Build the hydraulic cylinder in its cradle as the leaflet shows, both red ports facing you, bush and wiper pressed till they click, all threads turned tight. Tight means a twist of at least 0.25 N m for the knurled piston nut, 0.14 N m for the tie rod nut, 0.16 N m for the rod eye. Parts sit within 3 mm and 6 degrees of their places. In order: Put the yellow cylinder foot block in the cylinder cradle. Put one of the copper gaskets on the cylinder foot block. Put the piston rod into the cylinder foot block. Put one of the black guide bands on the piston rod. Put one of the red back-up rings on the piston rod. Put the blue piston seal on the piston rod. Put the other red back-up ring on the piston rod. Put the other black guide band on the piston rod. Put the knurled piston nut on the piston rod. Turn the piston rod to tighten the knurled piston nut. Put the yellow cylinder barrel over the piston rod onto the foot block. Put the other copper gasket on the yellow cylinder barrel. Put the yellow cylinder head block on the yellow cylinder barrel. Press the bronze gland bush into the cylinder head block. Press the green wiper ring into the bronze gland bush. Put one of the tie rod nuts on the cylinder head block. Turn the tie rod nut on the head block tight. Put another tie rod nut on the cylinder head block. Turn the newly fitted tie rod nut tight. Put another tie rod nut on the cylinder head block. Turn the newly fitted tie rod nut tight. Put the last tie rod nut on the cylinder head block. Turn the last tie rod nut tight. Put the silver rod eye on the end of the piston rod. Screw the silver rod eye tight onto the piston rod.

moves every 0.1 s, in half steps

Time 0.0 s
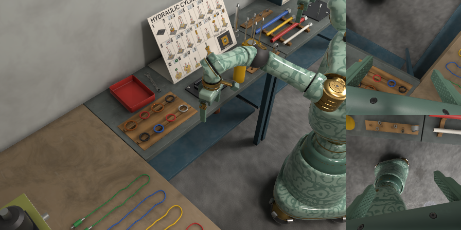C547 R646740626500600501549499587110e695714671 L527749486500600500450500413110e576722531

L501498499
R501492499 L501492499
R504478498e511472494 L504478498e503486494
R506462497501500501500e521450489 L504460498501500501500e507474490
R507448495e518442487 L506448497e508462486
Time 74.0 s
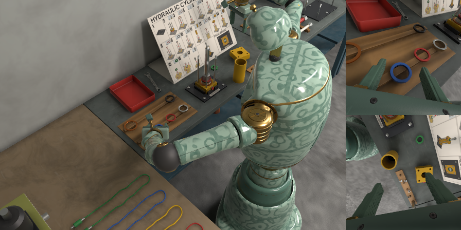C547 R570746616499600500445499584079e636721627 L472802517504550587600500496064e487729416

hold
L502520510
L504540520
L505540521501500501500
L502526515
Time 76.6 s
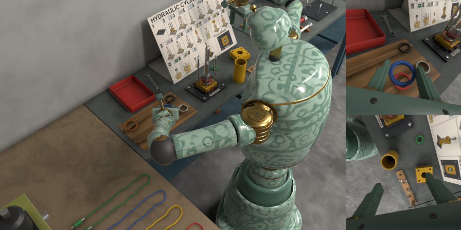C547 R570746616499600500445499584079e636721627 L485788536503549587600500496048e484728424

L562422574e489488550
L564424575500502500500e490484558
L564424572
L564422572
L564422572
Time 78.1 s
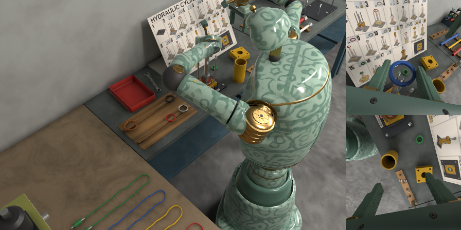C547 R570746616499600500445499584079e636722627 L533743592503549587600500496048e495705482

L501500499
hold
L501502499
L501516499
L501530499
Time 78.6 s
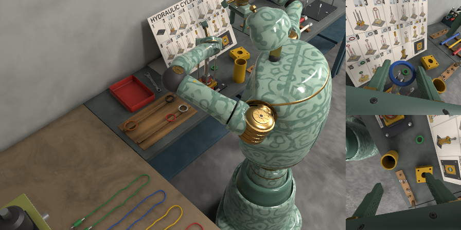C547 R570746616499600500445499584079e636722627 L533745592504549587600501496048e495706482

L501544499
L501556499
L503566500
L503576500
L501586499
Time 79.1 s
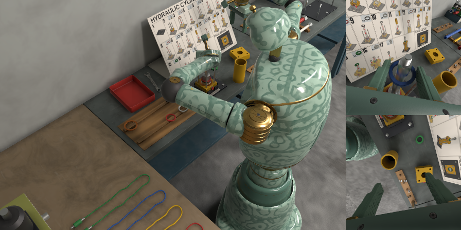C547 R570746616499600500445499584079e636722627 L533763592504549587600501496048e493720484

L499592499
L500596500
L501596499
L501576499e511574494
L501552499e510552493
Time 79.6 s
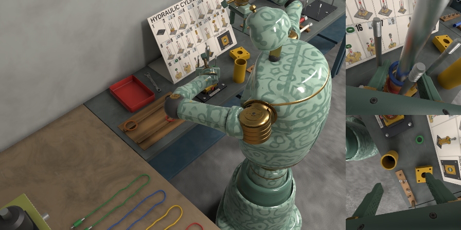C547 R570746616499600500445499584079e636722627 L533787592504549587600500496048e495742484

R501500499 L501524499e506524497
L501506499e501506499
Le499500499
hold
L500500500
L500506500
L500512500
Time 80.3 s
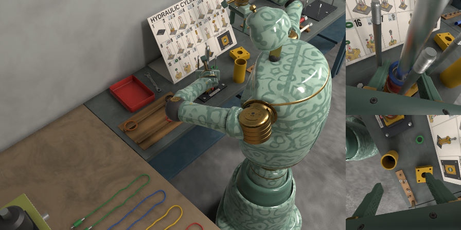C547 R571746616499600500445499584079e636721627 L533789592503549587600501496048e496745483

L500514500
L500514500
L499514499
L499518499
hold
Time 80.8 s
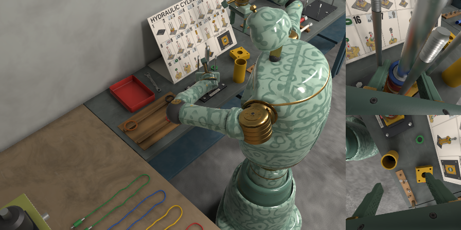C547 R571746616499600500445499584079e636721627 L533792592503548588600501496048e496748483

L500512500
L500512500
hold
L500510500
L500494500
L500480500
L500476500
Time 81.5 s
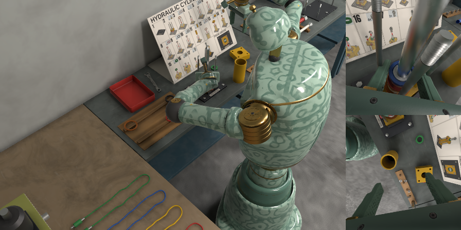C547 R570747617499600500445499584079e636722627 L532791593503550587600500496048e496746483

hold
hold
hold
L500502500503502500500
L500510500
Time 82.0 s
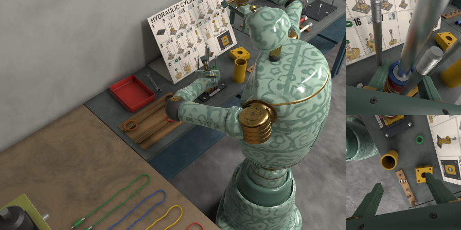C547 R570746616499600500445499584079e636721627 L532790593504549587600501495048e496745484

L500514497
L501510499501500501500
L501504496
hold
hold
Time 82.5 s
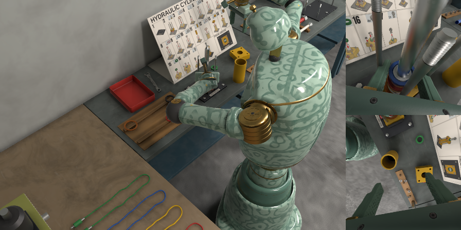C547 R570746616499600500445499584079e636721627 L532792593504548588600501495048e496748483

hold
L501516496
L503528494
L503538494
L503540494
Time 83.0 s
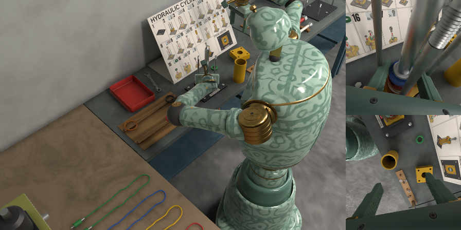C547 R571746616499600500445499584079e636721627 L532795593504546589600502495048e497751482

L503530494
L503522494
hold
hold
L503504494
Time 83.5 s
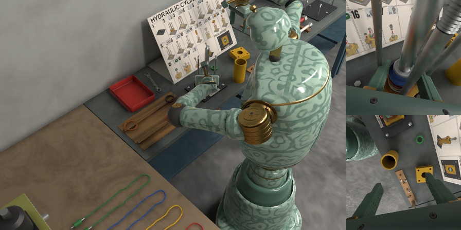C547 R571746616499600500445499584079e636721627 L532796593504547588600502495048e498752482

L504498496496500499510
L504494496496500499503
hold
L501488496500500500500
L501482496
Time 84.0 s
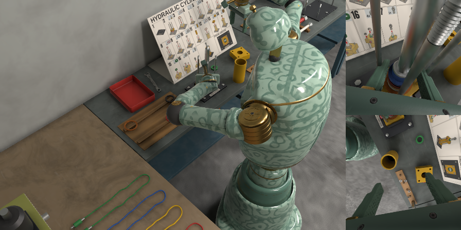C547 R570746616499600500445499584079e636722627 L533794592504548588600501495051e497750482

L500478494
L500480494
L500488497
hold
hold
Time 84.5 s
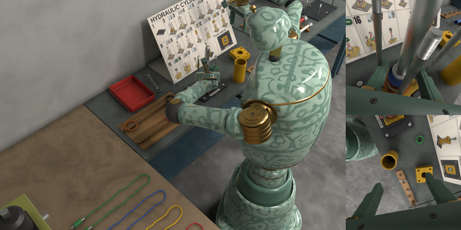C547 R570746616499600500445499584079e636721627 L533791591504548588600501495051e496747482

L500500500500500500488
hold
hold
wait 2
L500506497
L501512496
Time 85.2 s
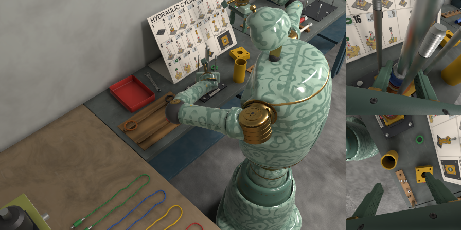C547 R571746616499600500445499584079e636721627 L533792591504548588600501495039e496747482

L501516499
L501516499
L503514497
L503516497
hold
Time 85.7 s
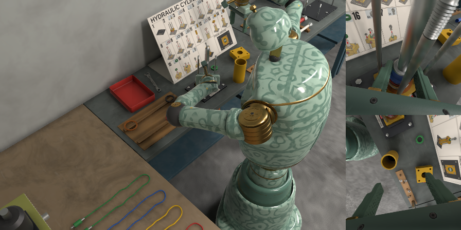C547 R571746616499600500445499584079e636721627 L533794591504547588600502495039e496750481

hold
hold
L501516499
L501520499
L503522500
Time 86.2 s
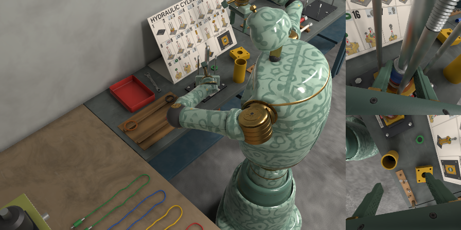C547 R571746616499600500445499584079e636721627 L533795591504546588600502495039e497751481

L503522500
hold
hold
hold
L501516499494500500506
L503504497
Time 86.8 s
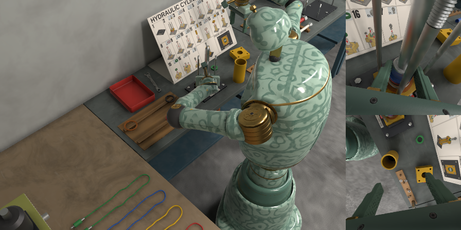C547 R571746616499600500445499584079e636721627 L533795591503546589600502495045e497752481

L501490490
L498482460
L496480431499500499519
L488488413
L475494409
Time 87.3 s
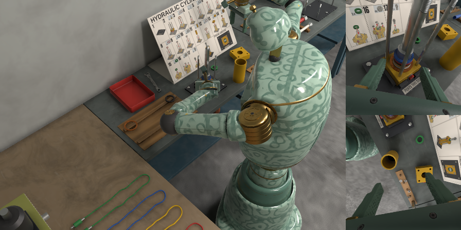C547 R571746616499600500445499584079e636722627 L531792575504548588600501495064e491749471

L450504413
L423514418499500499500
L411520423
L408522423
L408522423
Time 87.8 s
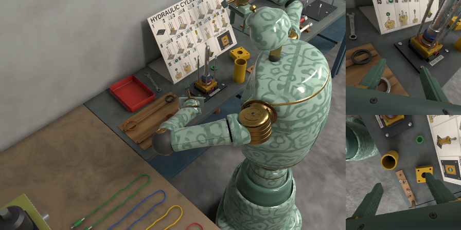C547 R570746616499600500445499584079e636721627 L509796553504549587600501495064e484745444

L408522423499500499500
L409524424
L414520431
L433516446500498500500
L455512464
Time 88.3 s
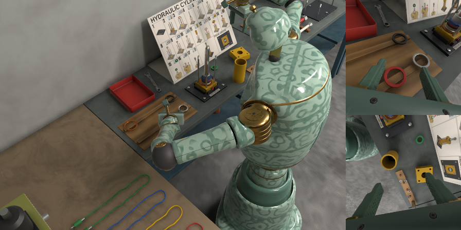C547 R570746616499600500445499584079e636721627 L488802535503549587600500496064e485740425

L478506482
L494500495
hold
hold
L503522511
L505542521499500501500
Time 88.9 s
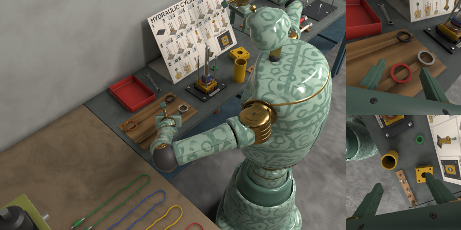C547 R571746616499600500445499584079e636721627 L486804535503549587600500496064e486741424

L504538520500500503500
L502526513
L503512506
L501504501
L500500500
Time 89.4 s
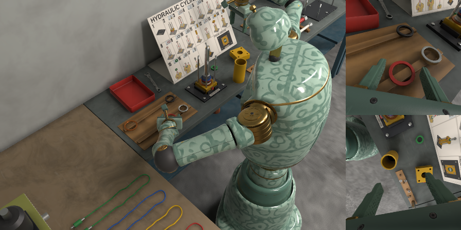C547 R570746616499600500445499584079e636721627 L486811538503549587600501496064e487747428

hold
L500498500500500500460
L501500499500500500460
L501500499500500500460
L501500499500500500490
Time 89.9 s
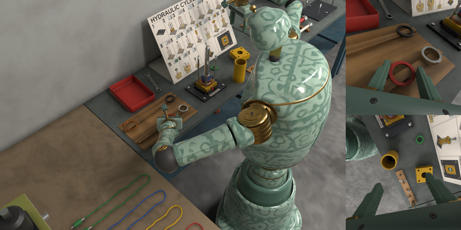C547 R571746616499600500445499584079e636721627 L486810538503549587600501496048e487747427

L500500500500500500490
L500500500500500500490
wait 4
L500476500
L503448506
L521426525
L540414545
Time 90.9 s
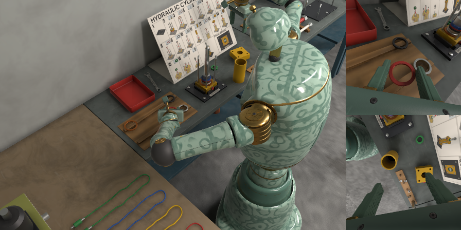C547 R570746616499600500445499584079e636721627 L489798542503549587600501496048e484739429

L550412557e485442549
L553412560e490444556
L555412561e494442563
L554412563
L554412563
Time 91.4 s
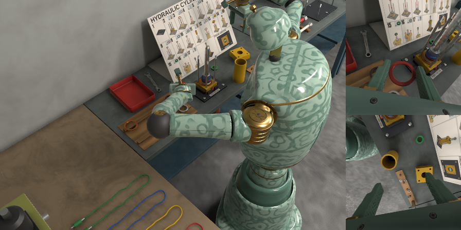C547 R570746616499600500445499584079e636721627 L504774559503549587600501496048e482723445

L555412561
L555412561
L553412560
L554412563
L555418564
